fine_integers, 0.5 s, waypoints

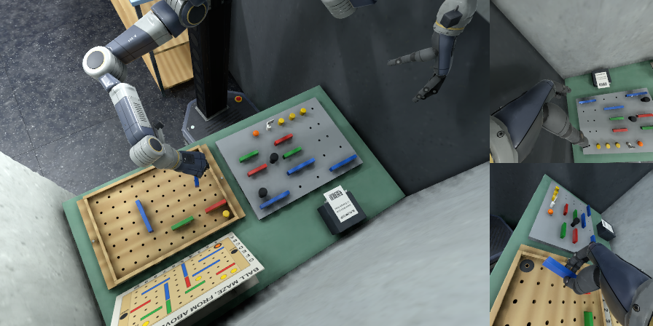R 406 -430 122, 0 0 -100, 47 88 0, 9, tips 15 34 124, 24 58 126, 6 58 126, -10 42 56, -22 42 51. L 648 96 464, -30 -29 -91, -93 -13 34, 96, tips 15 12 123, 21 -106 124, 4 -106 125, -13 -107 122, -28 -104 102. Base. Camera 736 -574 1035, -25 29 -92, 62 78 8
40644,-43029,12170,7622,30437,31,869,1519,3434,12432,2422,5820,12558,591,5785,12580,-994,4231,5626,-2178,4163,5141,64791,9573,46436,20835,-17377,-573,9600,1511,1201,12308,2107,-10567,12423,400,-10620,12530,-1251,-10689,12154,-2810,-10438,10221,0,0,0

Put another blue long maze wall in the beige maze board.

35884,-53919,10170,3359,31220,31,0,1719,5235,11832,2241,4905,12243,541,4786,12128,-994,4331,5526,-2178,4163,5041,64813,9639,46410,20842,-17369,-542,9600,1511,1200,12309,2107,-10567,12423,400,-10620,12530,-1251,-10689,12154,-2810,-10438,10221,4,8,5
